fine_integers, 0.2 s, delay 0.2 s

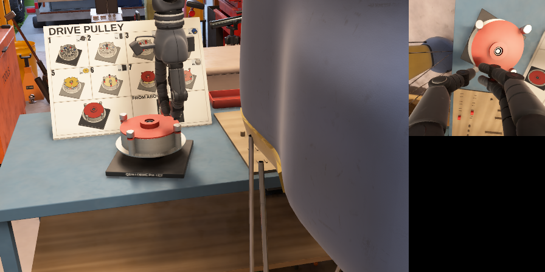R 547 181 145, 0 0 -100, 100 1 0, 4, tips 0 -14 177, 15 13 178, -15 13 178. Camera -428 410 534, 87 -26 -42, -30 -95 -2
54663,18105,14514,-22106,-22320,53,447,0,-1417,17681,1517,1250,17796,-1517,1311,17827

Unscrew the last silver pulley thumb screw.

56023,17791,14895,-29280,-11612,2,445,0,-1392,17673,1517,1276,17774,-1517,1305,17798
